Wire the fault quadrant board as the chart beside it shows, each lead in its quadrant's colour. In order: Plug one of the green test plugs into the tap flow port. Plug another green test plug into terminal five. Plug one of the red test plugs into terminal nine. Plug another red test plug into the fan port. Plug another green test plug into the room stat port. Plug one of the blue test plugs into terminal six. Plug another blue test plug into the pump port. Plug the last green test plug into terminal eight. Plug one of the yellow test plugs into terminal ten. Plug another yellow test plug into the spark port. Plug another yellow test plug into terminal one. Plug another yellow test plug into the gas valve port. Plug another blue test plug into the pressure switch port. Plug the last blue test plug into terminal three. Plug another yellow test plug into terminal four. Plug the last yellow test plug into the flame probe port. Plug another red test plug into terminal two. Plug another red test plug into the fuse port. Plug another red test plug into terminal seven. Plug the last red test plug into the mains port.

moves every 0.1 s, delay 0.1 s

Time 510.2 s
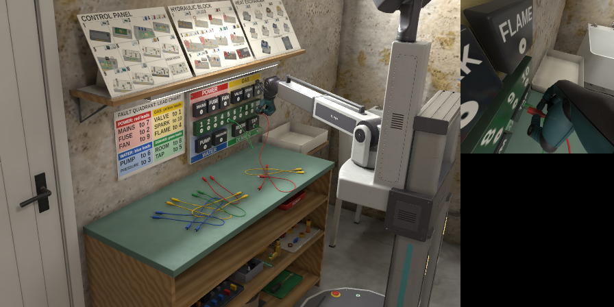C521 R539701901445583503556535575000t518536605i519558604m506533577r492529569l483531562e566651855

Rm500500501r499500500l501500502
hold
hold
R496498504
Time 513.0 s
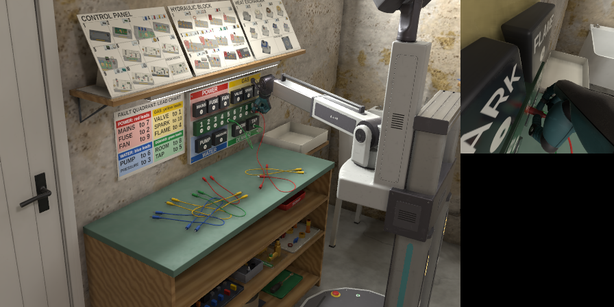C521 R533699906445583503557535575000t516537605i520558603m507532570r492529564l483530557e560651859

Rt500499499r499500500l501500500
Rt500499499i499500500r500500499l501500500
Rt499497499i499502500l501500500
Rt500493501i499507502m500501505r500500503l500500503
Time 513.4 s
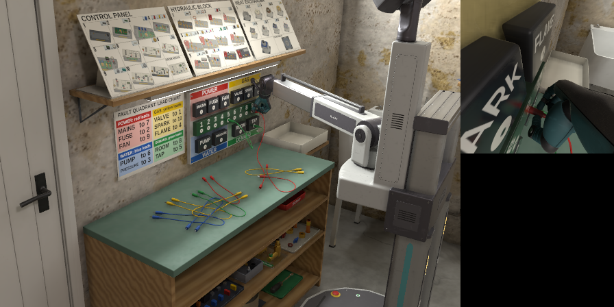C521 R533700906445583503556535575000t516535604i519559602m507532570r492529565l482530557e560651859

Rt501494501i499508502m500500507r500501507l500500505
Rt501497500i498507503m499502508r499501505l500501510
Rt501500499i499502501m499503509l500501506
Rt501501499i500499500m499503509r499501503
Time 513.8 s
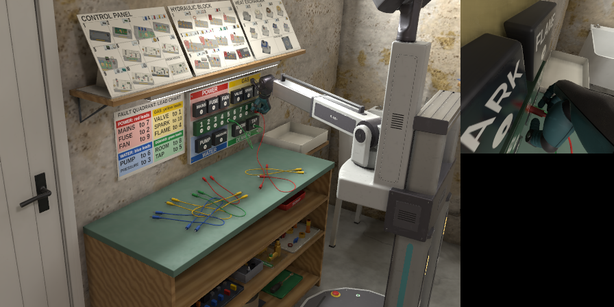C521 R533700905445583503556535575007t517529605i518568605m507533577r492530571l482531564e560651859

R500499500t501497500i500501500m500501503r500501503l501501502
R502495500t500494500i500505500m500501503r500501503l501501502
R506492499t499492501i499508500m500501503r500501503l501501502
R512489496r500501503l500501502
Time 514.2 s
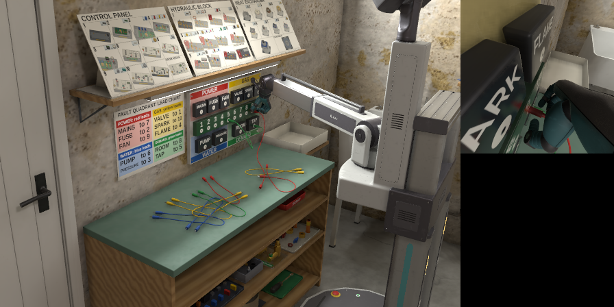C521 R534698905445583503556535575013t517525604i518570605m506535584r492531574l482532566e560650859

R518487492500499500500l500501502
R522488486501497500500r500500502l500501502
R522492481501494501500l500500503
R519497475502489501500
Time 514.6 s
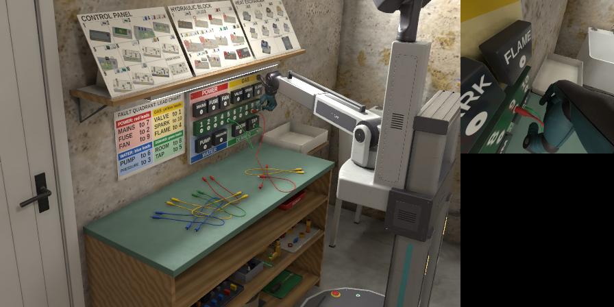C521 R542694901445583502554534577020t516521605i517575605m506536586r492532577l482533569e567646855

R516502471503485501500m500500501l500500501
R511508468503482502500l500500501
R506511467503482502500
R503514466503482502500
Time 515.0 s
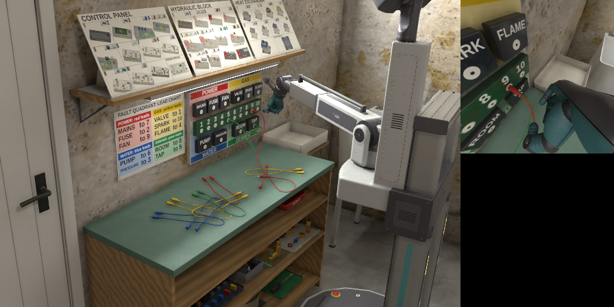C521 R548695888443582493535531588020t516521605i517575605m506536587r492531578l482532570e579648844

R502515465503481502500
R501516465503481502500
R500516466503482502500
R498517465503481502500
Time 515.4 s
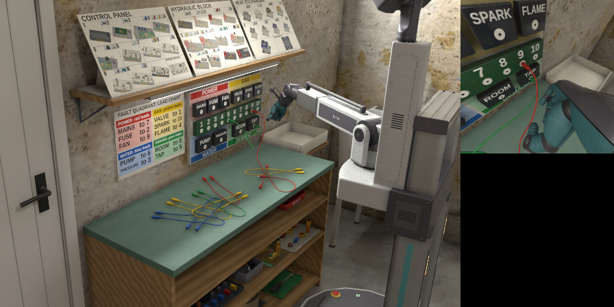C521 R549701873444581483509527596020t516521605i517575605m506536587r492531578l482532571e587654833

R498517465503481501500
R497518465503481501500
R497517466503481502500
R497518466502481502500
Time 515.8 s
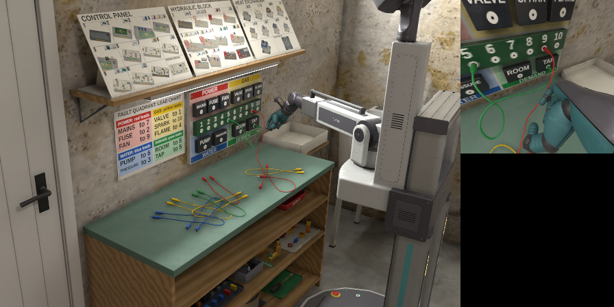C521 R548709857449582472482521596020t516521605i517575605m506536587r492531578l482532571e592662823

R496517466502482502500
R496518466502482501500
R496517467503481501500
R496518468503481501500
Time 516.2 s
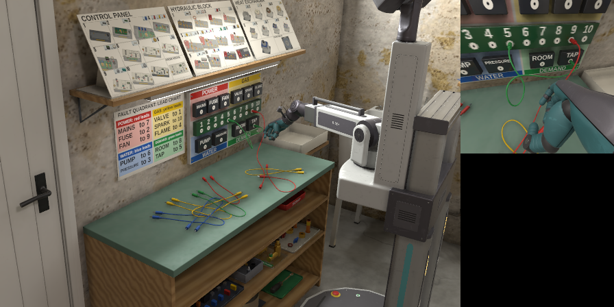C521 R547716842456582463457517589020t516521605i517575605m506536587r492531578l482532571e594669816

R495518468502481502500
R495518468502481502500
R495518469502481501500
R495519469502482501500
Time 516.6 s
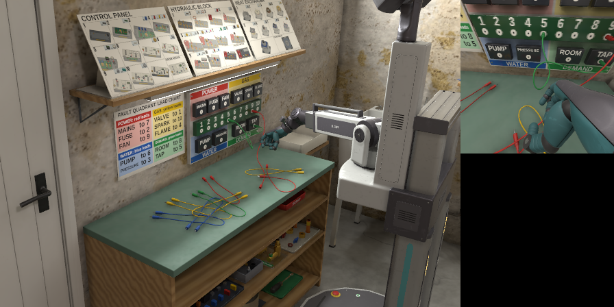C521 R545724828465583456434512574020t516521605i517575605m506536587r492531578l482532571e595676810

R494518470502482501500
R494519470503481501500
R494520470503481502500
R493521470502481502500
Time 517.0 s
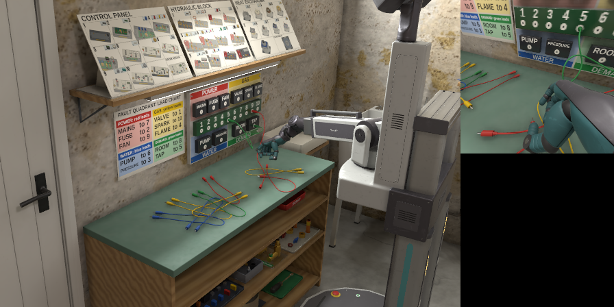C521 R544732815477585452416507554020t516521605i517575605m506536587r492531578l482532571e593682806

R492522471502482501500
R491522473502482501500
R492522475502483501500
R493518481501487501500
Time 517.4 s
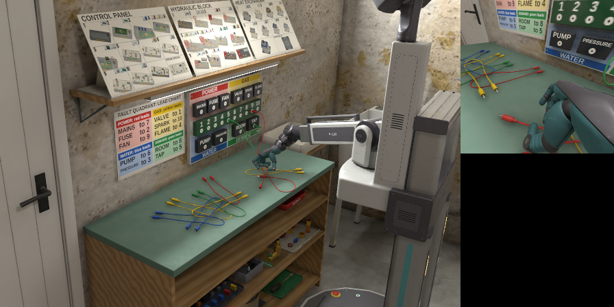C521 R541741802488586450405504530020t516521605i517575605m506536587r492531578l482532571e588690802

R495513487501491501500
R497507494
R498502498500498500500
hold
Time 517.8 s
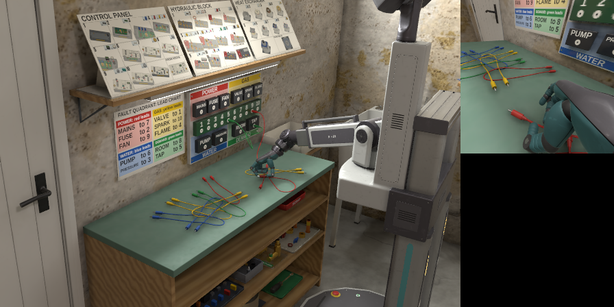C521 R539746797493587451402502519020t516521605i517575605m506536587r492531578l482532571e584695801

hold
R499508493500503500500t500502499i500498500
R498515485500506500500t501504499i501495500
R497518480500507500500t501504499
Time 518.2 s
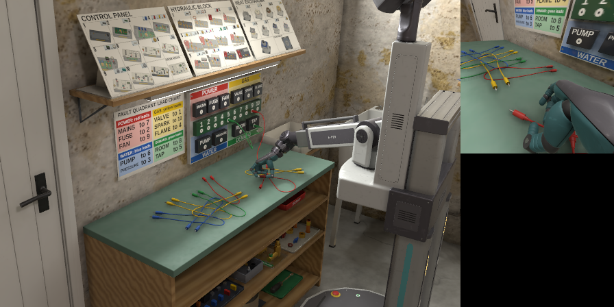C521 R539748795492587451402503521018t516522605i517574605m506536587r492531578l482532571e584696799

R497516481500506500500t501504500i501495500
R497513485500504500500t500503500i500495500
R497511490t500503500i500495500
R498509496i500495500
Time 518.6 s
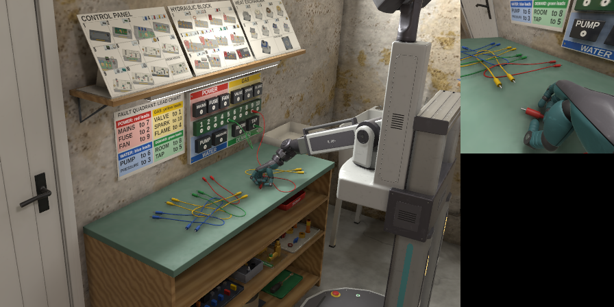C521 R538754788488587451404503528011t517526604i518568605m506536587r492531578l482532571e585701790

R499508499t500503500i500495500
R500506500t500503500i500496500
R501506500t500503500i500496500
Rt500503500i501496500
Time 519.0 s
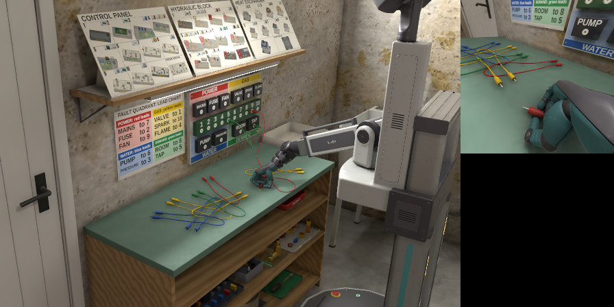C521 R537756787488587452404502528004t518530604i518562604m506536587r492531578l482532571e585703789

Rt499504500
R499504500i500497500
R499503500t498504501i499502502
Rt499502500i500498500
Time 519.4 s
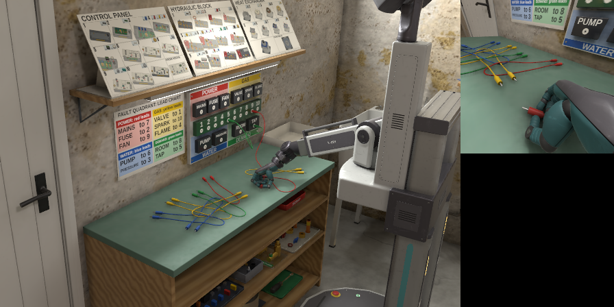C521 R537756787488587452404502528000t519533603i519558603m506536587r492531578l482532571e585703789

Rt500510496i502491495m500499497r500499496l501500497
R499503500t501516491i503485490m500498496l502499496
Rt501519490i504483488m500498496r500499496
Ri503483488m500498496r500499496l502500496
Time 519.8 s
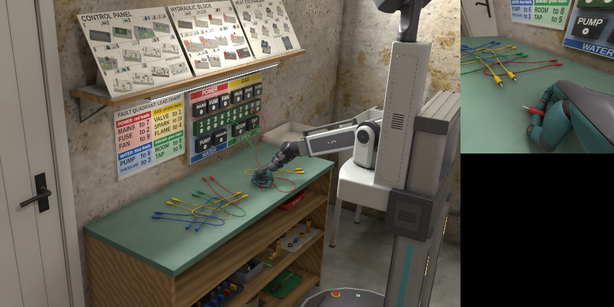C521 R537756787488587452404502528000t519535603i520557603m506535584r492531575l482532567e585703789

Rt501518489m500498496r500499496l502499496
Rm500499496r500499496l501499496
R499499500t500514492i503486491m500499496r500499496l501499496
R499495500t499511494i502488493m500499496r500499496l500500496
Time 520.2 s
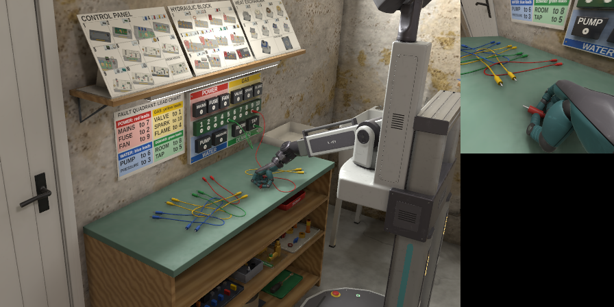C521 R537756787488587452404503528000t519536604i519557603m506533579r492530572l484530562e585703789

R499486502t500509494i502490494m500499496r500499496
R499476504500501500500t500505496i501494496m500499496r500499496l500500497
R497469510501505500500t500502498i500496498m501500496r500500496l500501498
R493465517502510499500l500501500
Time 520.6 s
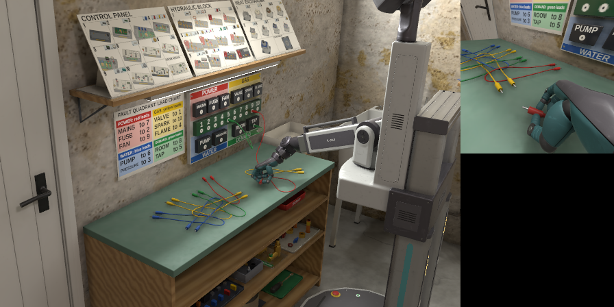C521 R537749788488587452404503529000t518536604i519558604m507532574r492528567l483530558e585698789

R490463525503514499500m500501499l501501502
R489464529503517500500i501494497m500501501r500501499
R489466531504518500500t500503498i501493496m500501501
R489468531505518500500m500500499r500501498l500500501
